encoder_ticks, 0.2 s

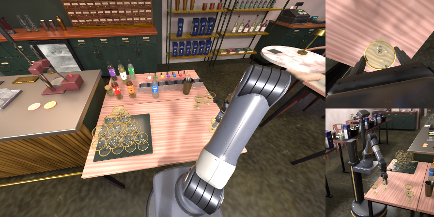R joints 40 44 86 6 49 -87, 430 -293 127, 5 5 -100, 68 -74 0, 83. Torso joints 545. Base. Head -7 48. Camera 19 142 777, 66 -8 -74, -12 -99 0
2508,2550,3029,2114,2609,1061,83,545,0,0,2048,1968,2594

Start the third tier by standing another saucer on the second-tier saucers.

2479,2488,3051,2111,2647,1096,80,545,0,0,2048,1968,2594
